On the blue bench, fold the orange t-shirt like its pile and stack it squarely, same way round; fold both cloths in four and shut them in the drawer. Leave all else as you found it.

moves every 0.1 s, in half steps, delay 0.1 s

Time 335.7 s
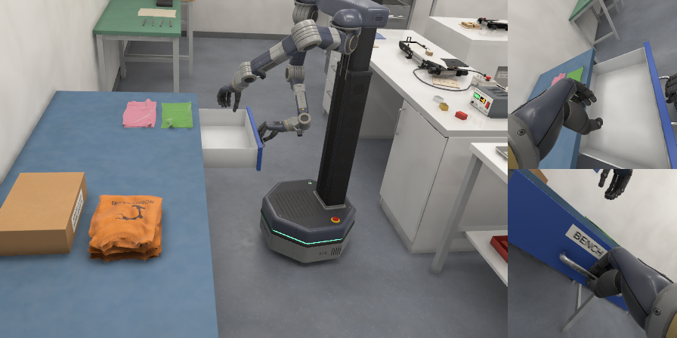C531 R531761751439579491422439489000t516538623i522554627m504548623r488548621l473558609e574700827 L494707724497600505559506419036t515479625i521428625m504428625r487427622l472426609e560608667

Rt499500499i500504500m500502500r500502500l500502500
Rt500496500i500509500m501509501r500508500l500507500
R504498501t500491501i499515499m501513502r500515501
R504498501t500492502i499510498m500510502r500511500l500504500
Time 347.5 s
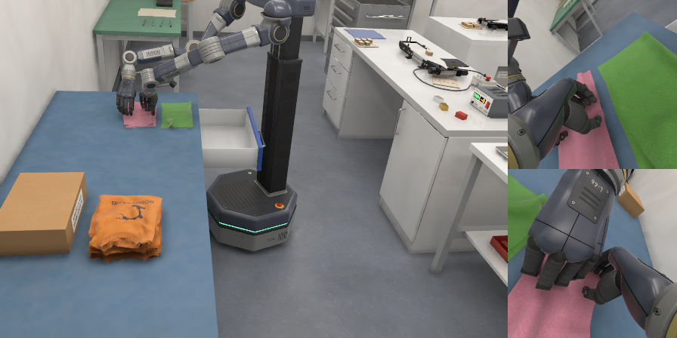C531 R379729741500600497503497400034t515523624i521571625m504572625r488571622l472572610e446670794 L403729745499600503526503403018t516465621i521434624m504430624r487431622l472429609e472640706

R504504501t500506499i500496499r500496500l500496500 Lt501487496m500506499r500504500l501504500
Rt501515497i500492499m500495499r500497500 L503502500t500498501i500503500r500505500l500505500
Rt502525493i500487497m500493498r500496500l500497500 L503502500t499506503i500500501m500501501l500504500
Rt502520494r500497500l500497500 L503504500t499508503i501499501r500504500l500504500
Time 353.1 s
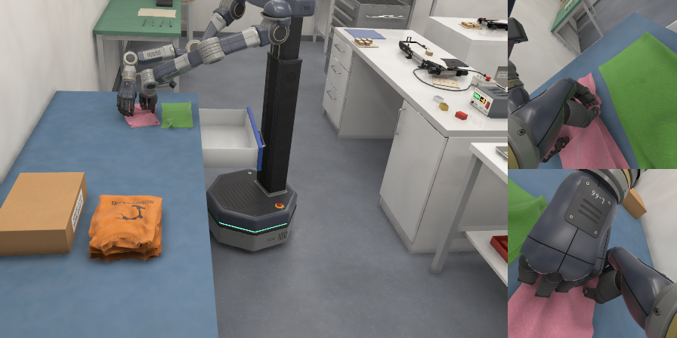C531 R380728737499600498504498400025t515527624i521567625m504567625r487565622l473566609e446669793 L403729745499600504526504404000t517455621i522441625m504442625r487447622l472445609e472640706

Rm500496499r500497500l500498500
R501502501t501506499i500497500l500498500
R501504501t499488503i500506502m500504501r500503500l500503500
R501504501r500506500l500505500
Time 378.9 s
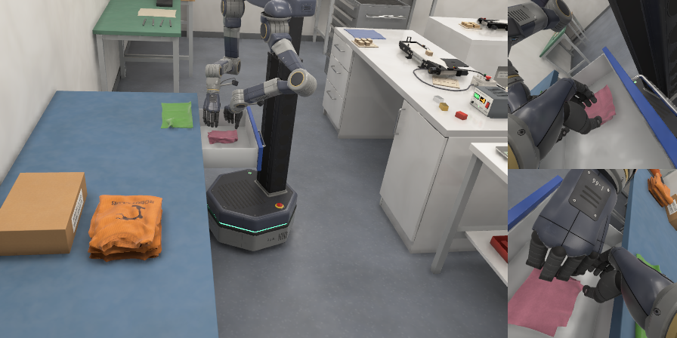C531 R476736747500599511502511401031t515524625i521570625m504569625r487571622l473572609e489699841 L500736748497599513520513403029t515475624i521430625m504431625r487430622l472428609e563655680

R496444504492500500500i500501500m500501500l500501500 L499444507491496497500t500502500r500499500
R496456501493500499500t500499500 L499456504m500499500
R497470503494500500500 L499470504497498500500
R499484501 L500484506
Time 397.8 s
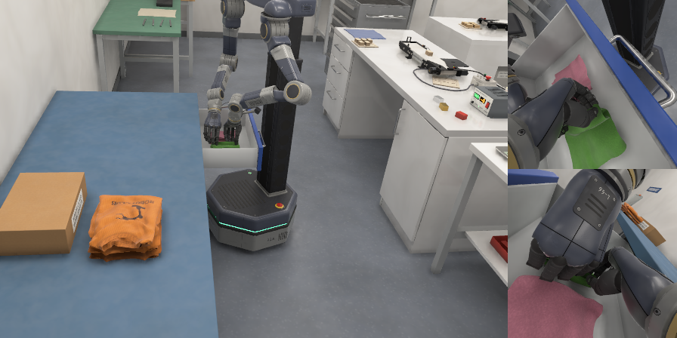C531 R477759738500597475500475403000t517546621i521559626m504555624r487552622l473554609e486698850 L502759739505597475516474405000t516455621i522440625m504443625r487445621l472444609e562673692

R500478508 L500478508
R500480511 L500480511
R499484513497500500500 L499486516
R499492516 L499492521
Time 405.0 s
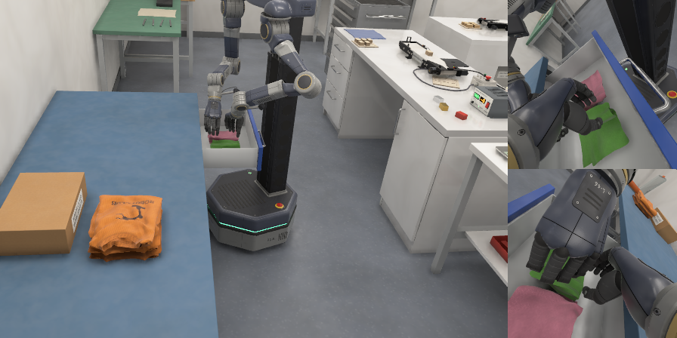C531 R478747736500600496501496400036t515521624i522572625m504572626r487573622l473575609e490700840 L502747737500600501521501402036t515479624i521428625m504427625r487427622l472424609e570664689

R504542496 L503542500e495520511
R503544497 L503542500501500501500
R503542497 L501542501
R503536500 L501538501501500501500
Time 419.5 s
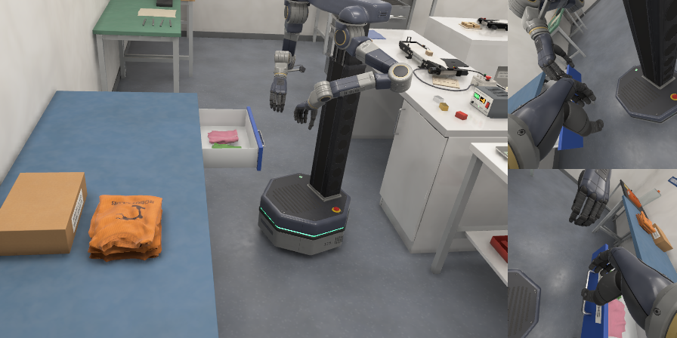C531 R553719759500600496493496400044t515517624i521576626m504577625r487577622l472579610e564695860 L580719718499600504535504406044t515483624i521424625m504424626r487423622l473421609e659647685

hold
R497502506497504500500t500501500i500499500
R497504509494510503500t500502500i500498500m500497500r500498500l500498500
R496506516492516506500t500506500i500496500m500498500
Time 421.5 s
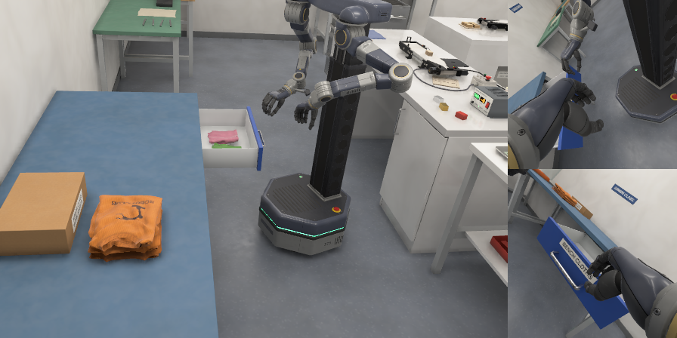C531 R542737777459586469434449445014t515534623i521561625m504563625r487562622l472564610e592679879 L580719718499600504535504406044t515483624i521424625m504424626r487423622l473421609e659647684

R492528520490528516500t500501501i500497500m500496500r500497500l500498500
R492528520492526517500t500502500i500499500m500498500
R489530520493526516500t499495503i500502502m500499501r500498500l500497500
R489532517492528514500t500501500i500501500
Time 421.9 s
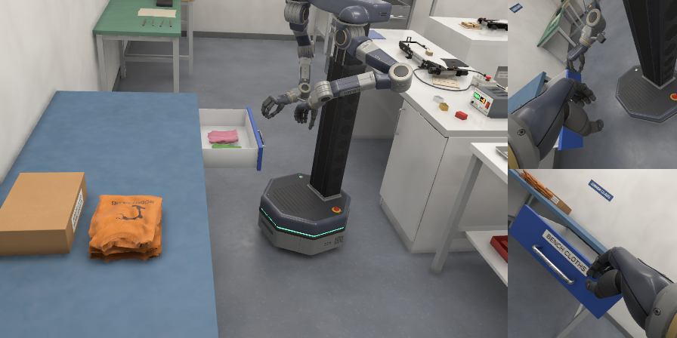C531 R539742781443578474431437464008t515537623i521559625m504560625r487559622l472562610e590684873 L580719718499600504535504406044t515483624i521424625m504424626r487423622l473421609e659647684

R488534516493528516500t501508497i500496499m500497499r500498500l500497500
R485534513493526516500t500501500i500499500m500499500
R480534509492526514500t501508498i500496499m500498499
R473534505495522511500t501514494i499492497m500496498
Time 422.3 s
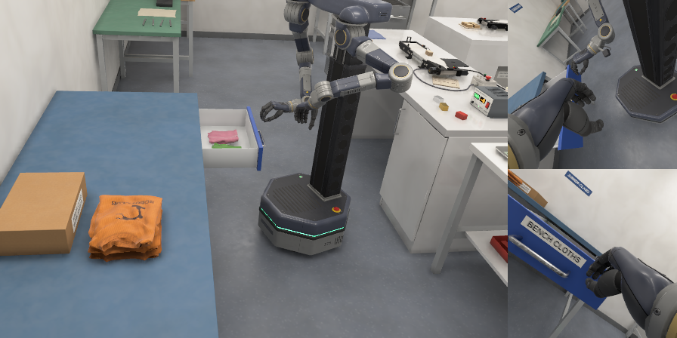C531 R536750784429568482434427482004t516540623i521558625m504559625r487557622l473559610e587691861 L580719718499600504535504406044t515483624i521424625m504424626r487423622l473421609e659647684

R469530501497514509500t500498500i500501500m501500500
R470524499500510506500t500504499i500497500m500498500
R476516499500506503500t500492504i500501502m500500502
R486508500t500498501i500501500m500501500
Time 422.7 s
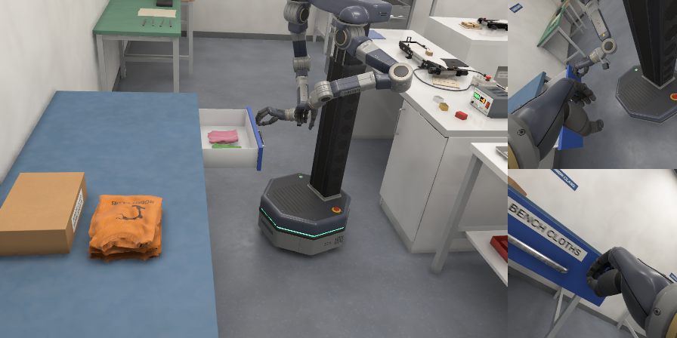C531 R529755784423563489438422491000t516544622i521556625m504557624r487557622l473558610e582696853 L580719718499600504535504406044t515483624i521424625m504424626r487423622l473421609e659647684

Rt501510497i500494498m500497499
Rt500497501i500499500m500499500
Ri500501501m500499501
hold
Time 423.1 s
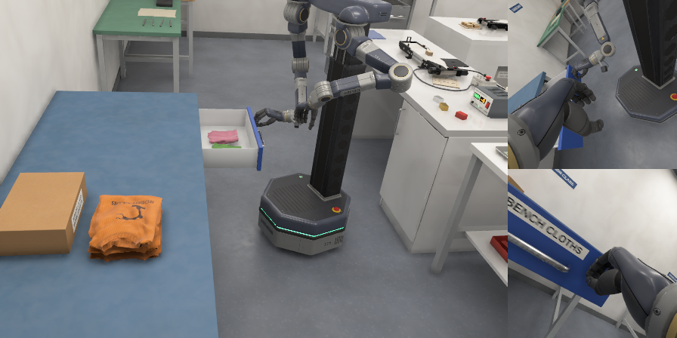C531 R528756784423563489438422491000t515543623i521555625m504556624r487557622l473558610e582696853 L580719718499600504535504406044t515483624i521424625m504424626r487423622l473421609e659647684

R496500501
R492500500
R484498499
R477498498
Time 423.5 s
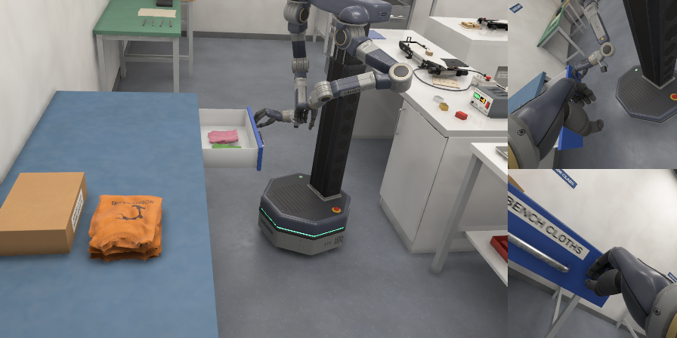C531 R526756784423563489437423491004t515538624i521556625m504556625r487557622l473558610e582696852 L580719718499600504535504406044t515483624i521424625m504424626r487423622l473421609e659647684

R474500498
R469500498
R467500496m500503501
R467500496
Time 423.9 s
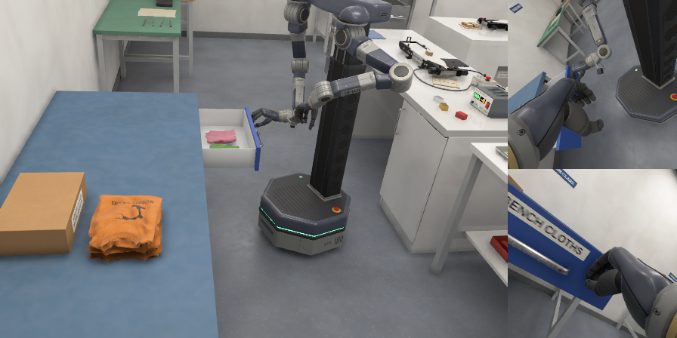C531 R521756783423563489438422491002t515538624i521556625m504553624r487557622l473558610e581696852 L581719718499600504535504406044t515483624i521424625m504424626r487423622l473421609e659647684

R467500496m500504502
R467500496500500500500m499505502
R467500496
R467500496m499505502
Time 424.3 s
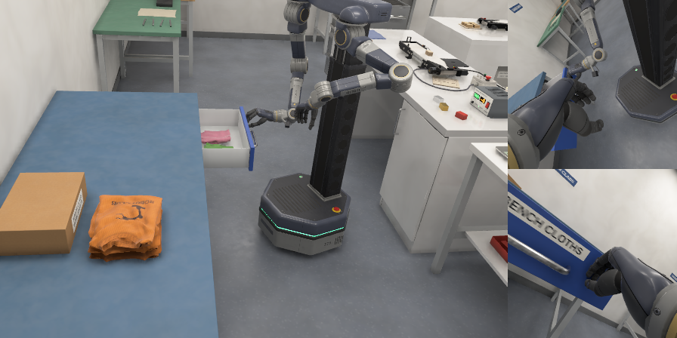C531 R514756782423563489438422491003t515538625i521556625m504554625r487557622l473558610e580697850 L580719718499600504535504406044t515483624i521424625m504424626r487423622l473421609e659647684

R467500499m500506502
R467500499
R469498498
R467498496m500505502
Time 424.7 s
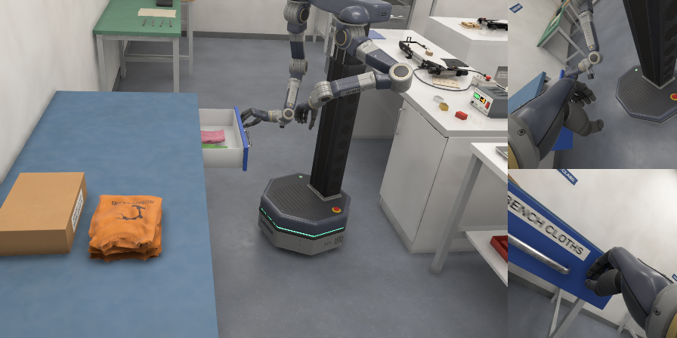C531 R508756782423563489438422491003t515538625i521556625m504556625r487557622l473558610e579697849 L580719718499600504535504406044t515483624i521424625m504424626r487423622l473421609e659647684

R467498496
R467498496
R467500496
R467500496
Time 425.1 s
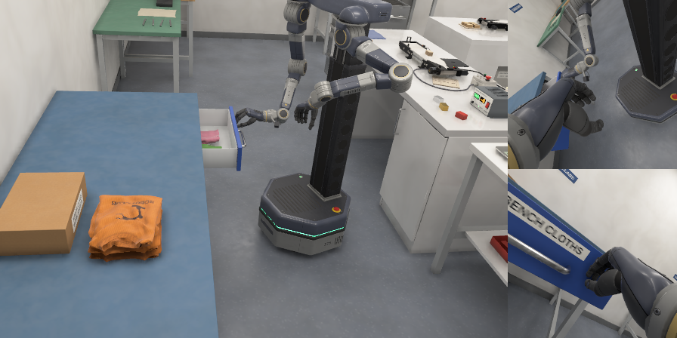C531 R501756781423563489438422491004t515538625i521556625m504556625r487557622l473558610e577698847 L580719718499600504535504406044t515483624i521424625m504424626r487423622l473421609e659647684

R469500498
R469498498
R469498498
R469500498
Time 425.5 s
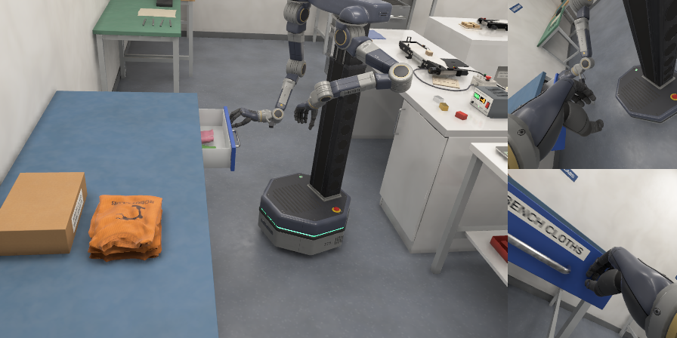C531 R494756780423563489438422491004t515538625i521556625m504556626r487557622l473558610e575698844 L580719718499600504535504406044t515483624i521424625m504424626r487423622l473421609e659647684

R469500498
R469500498
R469500498
R469498498
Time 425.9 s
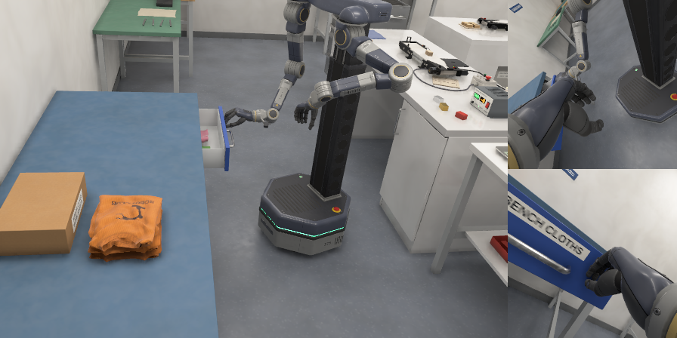C531 R488756779423563489438422491004t515538625i521556625m504557626r487557622l473558610e573699842 L580719718499600504535504406044t515483624i521424625m504424626r487423622l473421609e659647684

R467498496
R469500498
R469500498
R469498498m499503501
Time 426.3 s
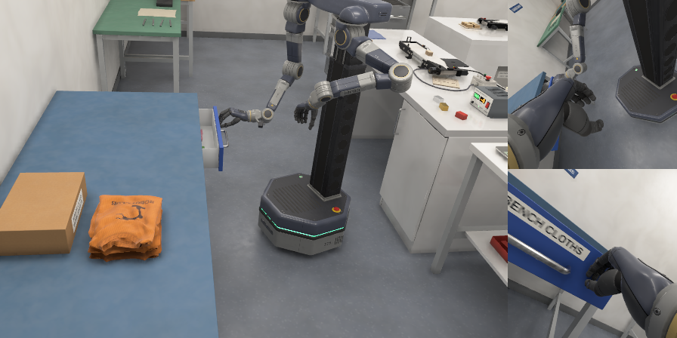C531 R481756778423563489438422491004t515538625i521556625m504557626r487557622l473558610e570699839 L580719718499600504535504406044t515483624i521424625m504424626r487423622l473421609e659647684

R469498498
R469500498
R469500498500502500500m500503501
R469500498
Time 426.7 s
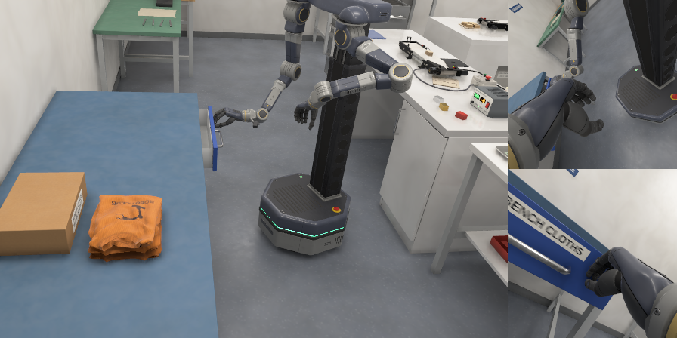C531 R474756777423563489438422491004t515538625i521556625m503556625r487557622l473558610e567700836 L580719718499600504535504406044t515483624i521424625m504424626r487423622l473421609e659647684

R469500498500500500500
R470500499
R472500498
R474500498m500503501
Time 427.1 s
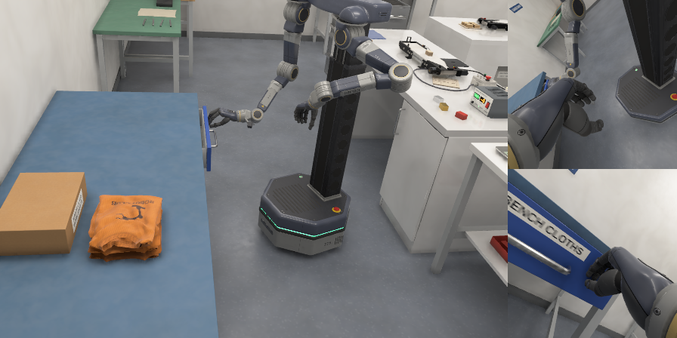C531 R468756776423563490438422491004t515538625i521556625m504556625r487557622l473558610e563699832 L580719718499600504535504406044t515483624i521424625m504424626r487423622l473421609e659647684

R480498500
R487500502
R494500500
hold
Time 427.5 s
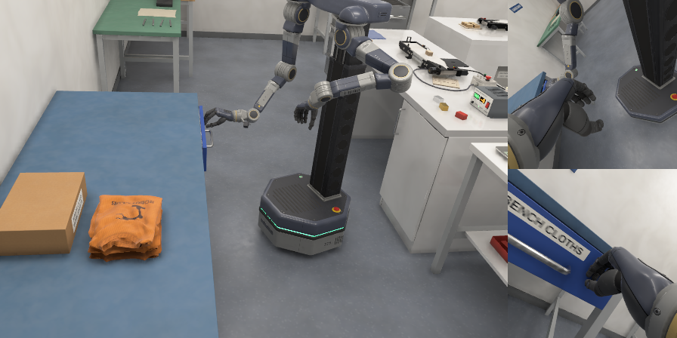C531 R464756776423563490438422491004t515538625i521556625m504557625r487557622l473558610e561699831 L580719718499600504535504406044t515483624i521424625m504424626r487423622l473421609e659647685

hold
R497498500
R494498500
R492498500m500502501
R489500500
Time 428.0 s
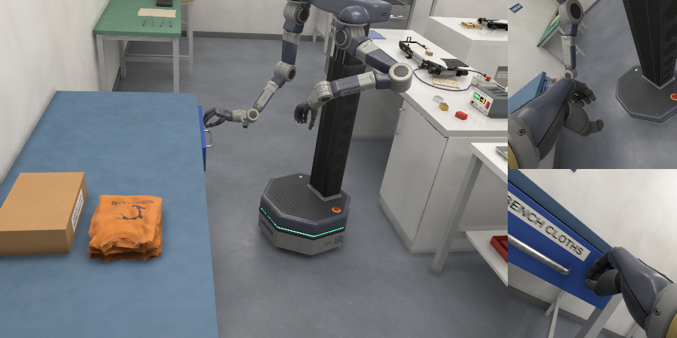C531 R463756775423563490438422491004t515538625i521556625m504556625r487557622l473558610e560699831 L580719718499600504535504406044t515483624i521424625m504424626r487423622l473421609e659647685

R489500500
R490500499
R492500500
R492500500
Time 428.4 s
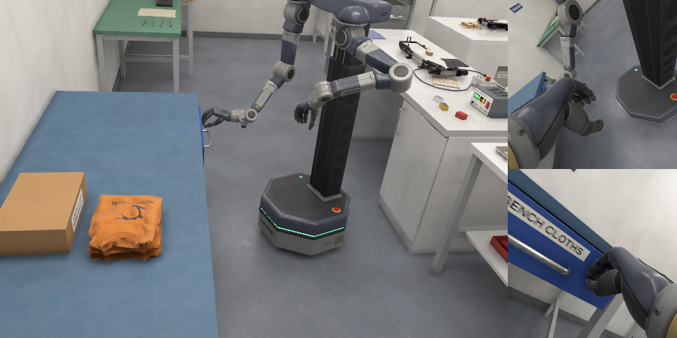C531 R461756775423563490438422491004t515538625i521556625m504556625r487557622l473558610e559699830 L580719718499600504535504406044t515483624i521424625m504424626r487423622l473421609e659647685

R489500500
R489500500
R490500499
R492500500
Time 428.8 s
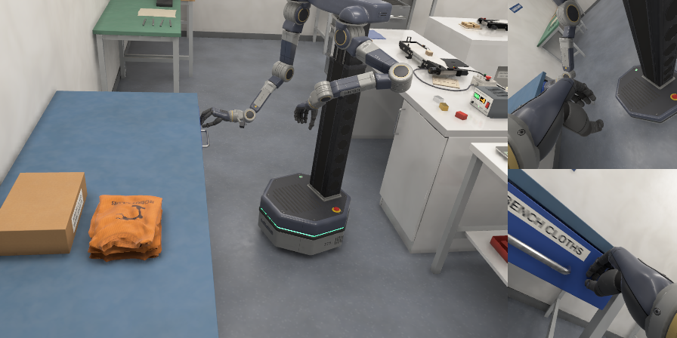C531 R459756775423563490438422491004t515538625i521556625m504556625r487557622l473558610e557699829 L580719718499600504535504406044t515483624i521424625m504424626r487423622l473421609e659647685

R490500502
R489500500
R489500500m500503501
R489500500m500505502
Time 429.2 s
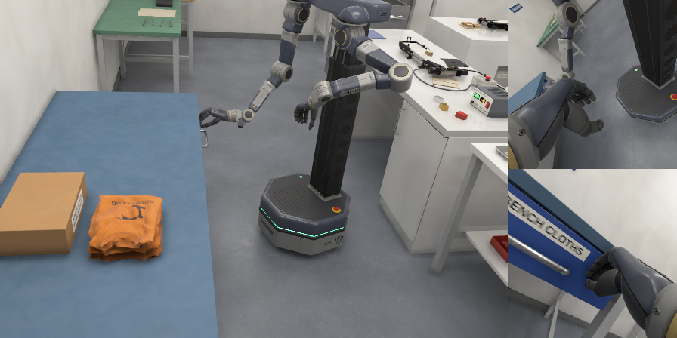C531 R458756775423563490438422491003t515538625i521556625m504554624r487557622l473558610e556699828 L580719718499600504535504406044t515483624i521424625m504424626r487423622l473421609e659647685

R486502500
R484502499m500508503
R500502503
Rm500511504
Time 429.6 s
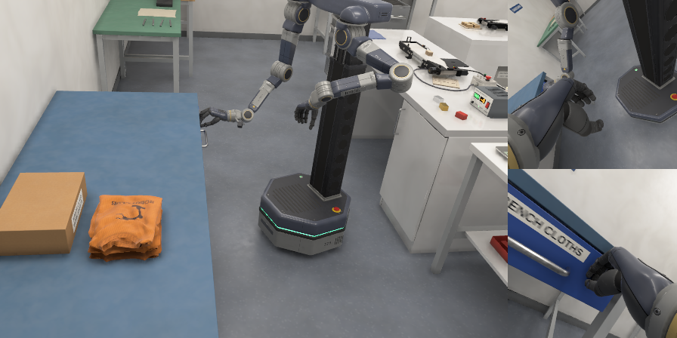C531 R457756775422562490438422491001t515538625i521555625m504552623r487557622l473558610e556699828 L581719718499600504535504406044t515483624i521424625m504424626r487423622l473421609e659647684

R497500500500500500500m500509503
hold
Rm500509503
hold
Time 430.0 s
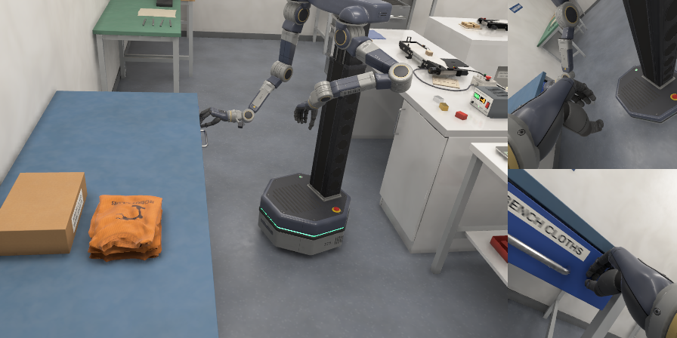C531 R458756775422562490438422491003t515538625i521556625m504555625r487557622l473558610e556699828 L580719718499600504535504406044t515483624i521424625m504424626r487423622l473421609e659647684

R500498500t500499500l500501500
R507496501499498499500m499509503
R518492504500498497500t500498500i500502500m499510503r500502500l500502500
R531490508500500494500
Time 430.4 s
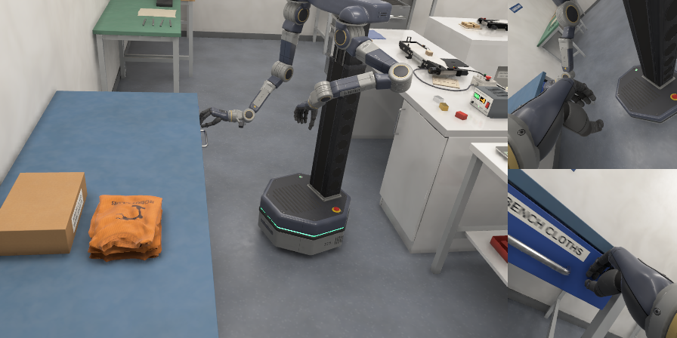C531 R460755775423563489438422491008t515537625i521557625m504563627r487557622l473560610e558699830 L580719718499600504535504406044t515483624i521424625m504424626r487423622l473421609e659647684

R543488508500500494500t500495500i500505500m500502499r500505500l500505500
R545482508500498494500m500497498
R547476509501498493500t500492500i500507500m500500498r500507500l500507500
R545474511500500492500
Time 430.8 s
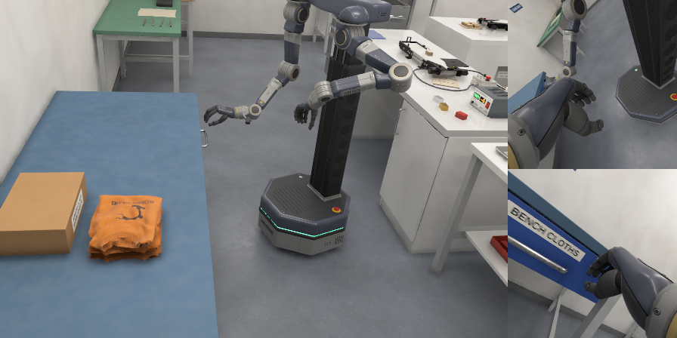C531 R469752776427567489434426490017t515532625i521562625m504564626r487563622l473565610e569700837 L580719718499600504535504406044t515483624i521424625m504424626r487423622l473421609e659647685

R543472511500500492500t500493500i500507500m500505499r500507500l500506500
R541468512501500490500t500494500i500506500m500505500r500506500l500506500
R541466512501500490500t500494500i500506500m500506500r500506500l500506500
R543468513500500492500t500493500i500507500m500507500r500507500l500507500
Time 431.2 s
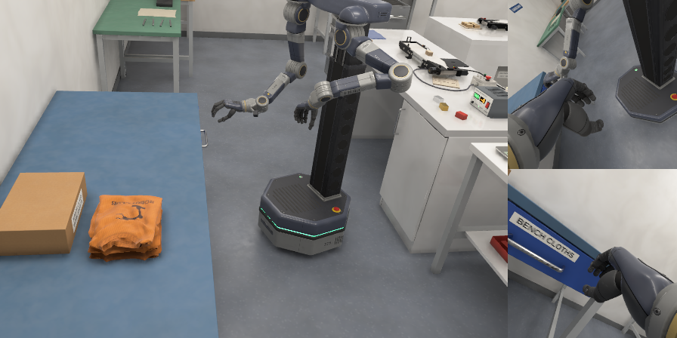C531 R479745779432573490428431490031t515524625i521570625m504570626r487571622l473573610e578698844 L580719718499600504535504406044t515483624i521424625m504424626r487423622l473421609e659647685

R543470513501500490500i500506500l500506500
R540470513501500490500t500492500i500508500m501508500r500508500l500508500
R540468513501500490500i500505500r500505500
R541470515501500490500t500491500i500509500m500509500r500509500l500506500
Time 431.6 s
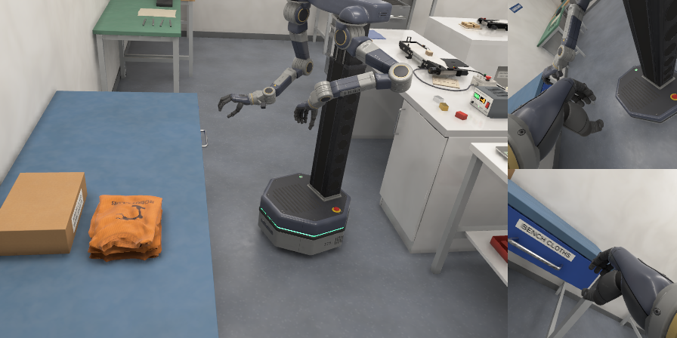C531 R488738781438578491423437489048t515516625i521578625m504579625r487579622l473581610e587695850 L580719718499600504535504406044t515483624i521424625m504424626r487423622l473421609e659647684

R540472513501500493500t500495500i500505500m500505500r500505500l500504499
R536474512501500493500t500491500i500509500m500509500r500509500l500508499
R527478512501500493500t500495500i500505500m500505500r500505500l500506499
R520484511500500494500t500493500i500506500m500506500r500506500
